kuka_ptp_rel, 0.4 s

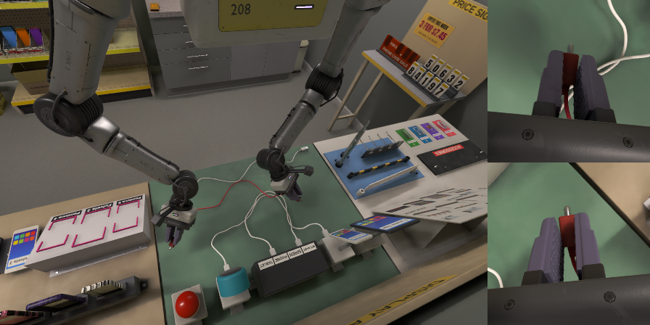R joints -10 37 -57 94 -37 -68 -66, 252 -291 88, 59 -39 -71, -55 -83 0, 14. L joints -15 13 -52 87 -51 -79 -69, 218 142 87, 53 49 -70, 67 -74 -1, 14. Torso joints 716. Base. Camera 502 -205 788, -54 24 -81, 30 95 8

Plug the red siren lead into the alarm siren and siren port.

R: PTP_REL {A1 5.92, A2 3.77, A3 -4.22, A4 -1.70, A5 0.37, A6 12.82, A7 -7.54}
R: GRIP(0.3)
L: PTP_REL {A1 6.28, A2 0.57, A3 -5.25, A4 -2.28, A5 1.35, A6 8.71, A7 -9.17}
L: GRIP(0.3)
